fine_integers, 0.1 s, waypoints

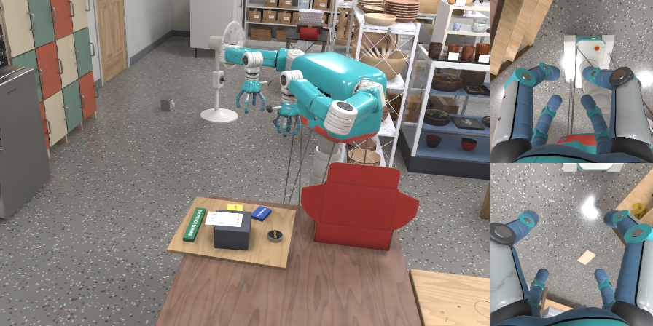R 343 -156 214, 0 0 -100, 71 71 0, 97, tips 0 -55 123, 55 0 123, 0 55 123, -55 0 124. L 342 154 215, 0 0 -100, 70 -71 0, 40, tips 0 26 123, 26 0 123, 0 -27 123, -27 0 123. Base. Camera 1311 1625 940, -42 -79 -45, -89 45 4
34282,-15559,21403,11993,29027,-66,9662,0,-5505,12332,5463,0,12347,0,5497,12337,-5472,0,12362,34159,15377,21483,29034,11926,57,3968,0,2649,12301,2649,0,12321,0,-2659,12306,-2671,0,12317,0,0,0

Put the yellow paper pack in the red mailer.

34300,-15564,21385,12188,28965,-89,9691,0,-5523,12332,5521,0,12361,0,5507,12351,-5527,0,12376,34177,15329,21477,29046,11994,80,3933,0,2653,12382,2630,0,12355,0,-2633,12340,-2634,0,12365,-7627,-1009,1409
